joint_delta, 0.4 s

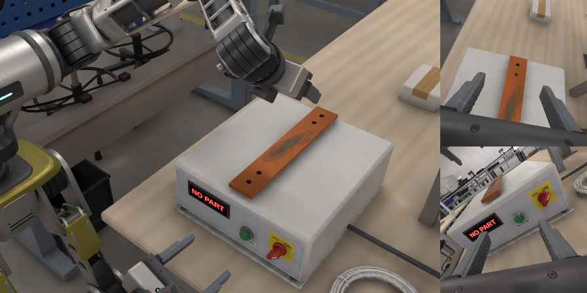R joints 61 20 -61 67 134 -53 122, 540 63 101, 0 99 -14, 94 -5 -33, 70. L joints 130 33 -124 82 -96 114 120, 495 360 255, 0 74 -67, 100 0 0, 80. Torso joints 423. Camera 849 -278 725, -48 59 -65, 77 63 0

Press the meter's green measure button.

done
